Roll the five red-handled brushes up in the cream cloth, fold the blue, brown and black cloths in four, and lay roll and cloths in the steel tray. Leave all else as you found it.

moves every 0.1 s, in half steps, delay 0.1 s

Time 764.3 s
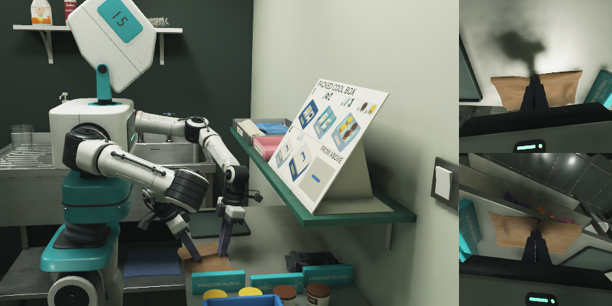C514 R478661565545588517465500594004e477579488 L496662572482598493535500406002e473572639

R499480506 L499480506
R499482504e506484507 L499480506
R499486504 L501486504
hold
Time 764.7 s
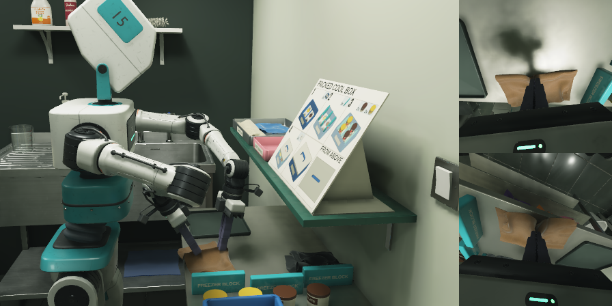C514 R478657566545588517465500594002e478577489 L496658573482598493535500406002e473570640

hold
hold
hold
R499490506498500500500 L499488506498500498500
R499476513496498499500 L497476513496498499500
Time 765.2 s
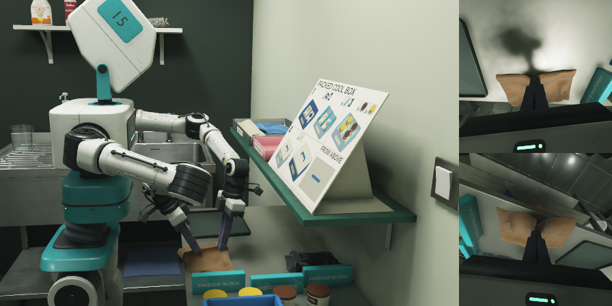C514 R478657566545588516465500594002e478577490 L496658573482598493535500406002e473570640

R497466517496496499500 L498466519496496499500
R498462519496496499500 L498462521496496499500e498470537
R498458521496496499500 L497458523496496499500
R497456525495496497500 L496456527496496499500
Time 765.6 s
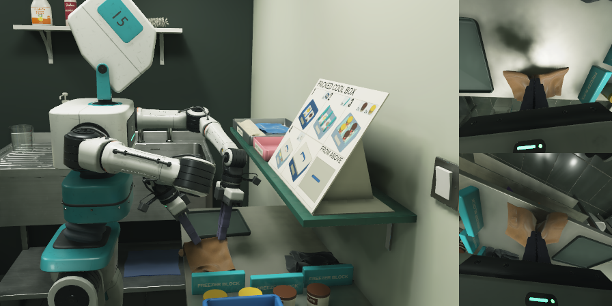C514 R477649570545588515463504593002e481573494 L496650577484598489537496407002e473565648

R498454527495496497500 L496454529496496499500
R498454527496498499500e512466538 L496454529496496499500
R498454527496498499500 L496454529496496499500
R498456527495494497500 L497456533496496499500
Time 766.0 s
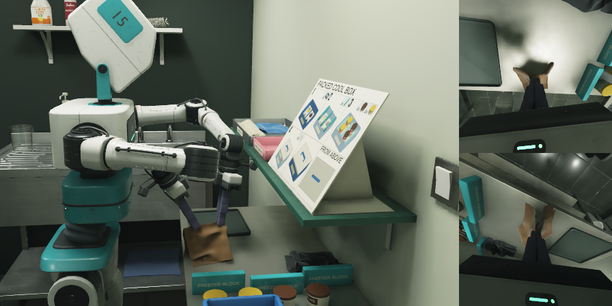C514 R477639576546588513460507592002e483567502 L495640583486598485540492409002e471559658

R500458529493488495500 L498456537493490497500
R500458531491482496500 L498458539493482495500
R502458536491478496500 L497460546491478496500
R506460538491478494500 L498458549491478496500
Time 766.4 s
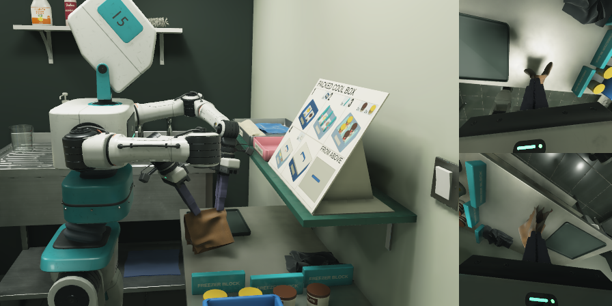C514 R477628584548587513450514585002e485559512 L494629593492597478550485415002e465553674

R508460539491478494500 L499458553491478494500
R510458539491478494500 L501458553491478494500e453480567
R510456537491478494500 L500458551491478494500e452482561
R509456535492478493500 L500458547491478496500e450484555
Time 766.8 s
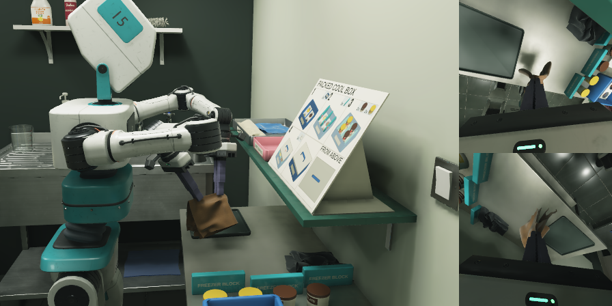C514 R478621591549586515439522576002e485553517 L494621603500596471561477424002e457550685

R511456532494476493500 L501456545493478495500e453488549
R512456530494476493500 L501456543495476495500
R514454528494476493500 L500454541496474493500
R514452528494474493500 L500452539496474493500
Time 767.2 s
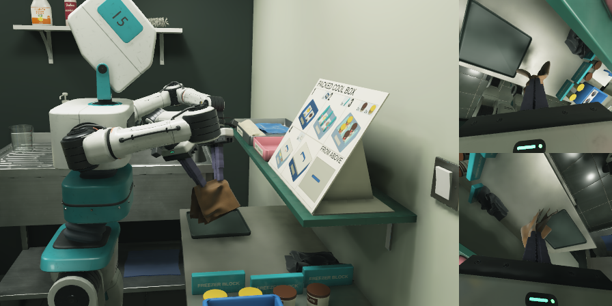C514 R481611598551584519428529563002e483547520 L494611613509594467572471438002e447547696

R514452526496474493500 L500452537497476495500
R515452523497476495500 L501452535495476495500
R517450521495476495500 L503450532495474495500
R517448521494476493500e491472488 L502450530496474493500
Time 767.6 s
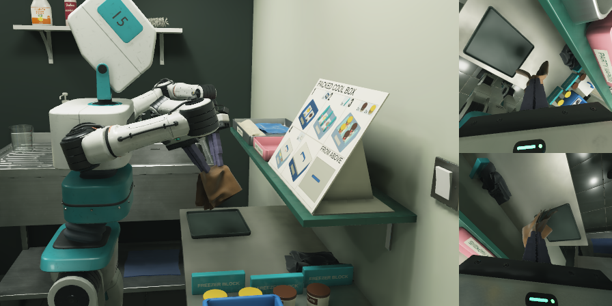C514 R484600604550582526419534547002e482542518 L494601621520592466581465453002e437545703

R516448519496478493500 L503448526496480493500
R516446517498482492500 L505446522498484492500
R517444515498486492500 L506444521498486492500e477480505
R517442515498486492500 L508444519498486492500
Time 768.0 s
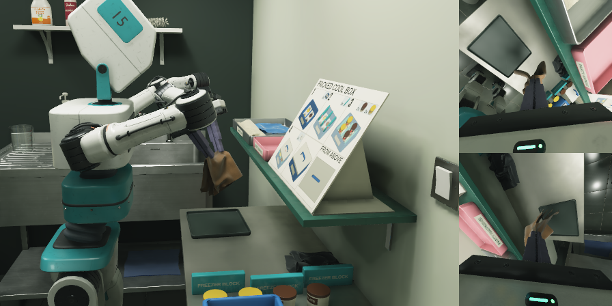C514 R488587608550580532415541532002e480536516 L495587627532589468585458468002e429542707

R515442515498486490500 L508442519496484493500
R517442515496486491500 L510440518496484493500
R519442514496486493500 L510442516498486492500
R519442512498484492500 L511442514498486492500
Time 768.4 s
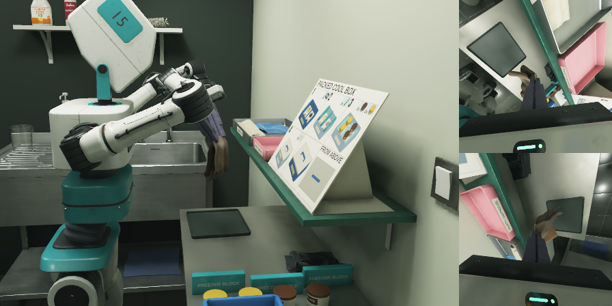C514 R491576611552578536414546523002e478532515 L496576630539587470586454477002e426540707

R520442510498484492500 L513444514498486492500
R523444512498486490500 L513444514498486492500
R521446512498490488500 L513446516498488488500
R521446512499494486500 L517444513499492486500e487484499
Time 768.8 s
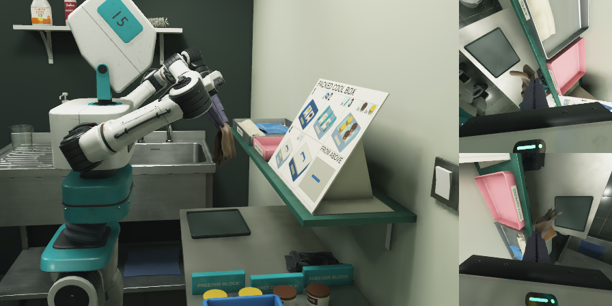C514 R496563614552575540415552513002e477529515 L499564633547584473585448487002e425536706

R523442512499494486500 L519442512499494486500e491482496
R524440509499494486500 L520442510499494486500e495484495
R526442509499496486500 L523444512499494486500e497486495
R527446511499496486500 L523444512499494486500
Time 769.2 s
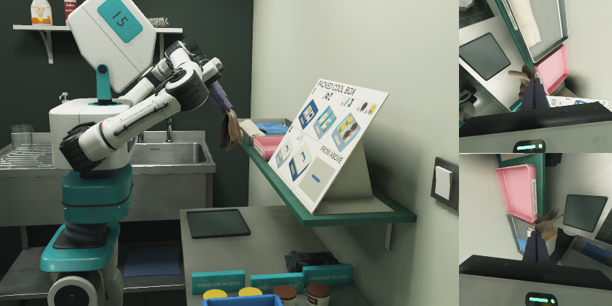C514 R501551616558570542421560509002e475525516 L503551636557578475579439491002e423533706

R529450512499494486500 L525448513497494486500
R531456510499494486500 L527456513499494484500
R531464510499494484500 L531466510499494484500
R533472511499494484500 L533472511499494486500
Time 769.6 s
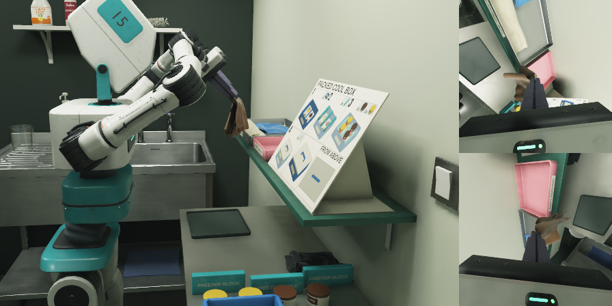C514 R507540619563564544427568505002e473522518 L508541638566571477572431495002e423531704

R540482514499496484500 L538480515499496484500
R546488515498498482500 L542488516498496482500
R550492516498498482500 L546492517498496482500
R550492516500496482500 L548492516500498482500
